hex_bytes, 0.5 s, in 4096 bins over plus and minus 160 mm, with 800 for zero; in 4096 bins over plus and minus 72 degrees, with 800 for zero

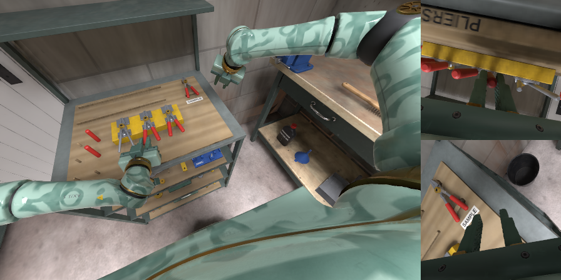R 43 358 524, -21 87 45, 92 33 -20, 29. L -240 431 282, -24 33 91, -97 0 -25, 14. Base. Camera 483, 0 83 56, 100 0 0

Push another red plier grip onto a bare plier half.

7FD8007FA800800800BCB7D27FE8AE800800800FFF7F9801801
